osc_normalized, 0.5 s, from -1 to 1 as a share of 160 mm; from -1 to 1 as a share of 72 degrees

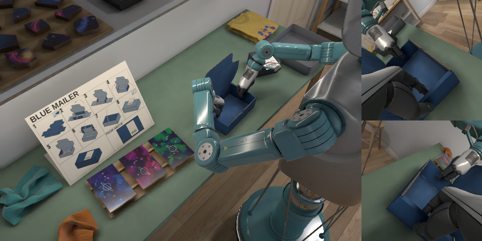R 449 -105 818, 7 -7 -100, 4 100 -6, 0, tips 14 39 124, 16 57 124, 6 45 62. L 455 106 832, 1 19 -98, 1 98 19, 5, tips 18 -36 124, 24 -68 129, 7 -44 70. Base. Camera -34 823 1856, 43 -46 -77, -72 -69 1

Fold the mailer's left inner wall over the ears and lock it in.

[0.000, 0.000, 0.000, 0.000, 0.000, 0.000, 1.00, 0.000, 0.000, 0.000, 0.000, 0.000, 0.000, 0.000, 0.000, 0.000, -0.034, 0.005, -0.009, 0.020, 0.004, 0.019, 0.79, -0.001, 0.048, 0.007, -0.001, -0.062, 0.001, 0.000, 0.000, 0.000, 0.000, 0.000, 0.000]
